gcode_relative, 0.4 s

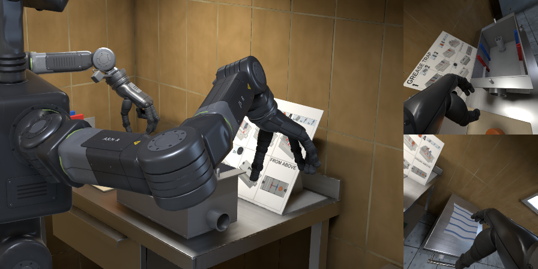R 427 -333 274, 0 0 -100, 100 0 0, 96, tips 15 -12 123, 21 106 124, 4 106 125, -13 107 122, -28 104 102. L 438 368 171, 0 0 -100, -73 68 0, 40, tips 15 -20 124, 24 -74 125, 6 -75 125, -10 -40 66, -21 -39 59. Base. Camera -317 -1337 723, 47 83 -29, 87 -49 1

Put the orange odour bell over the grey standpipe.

T1 G91 G1 X-0.3 Y0.2 Z0.2
T2 G91 G1 X-31.6 Y60.5 Z-39.5 A0.1 B-0.2 C-4.5 S40.4
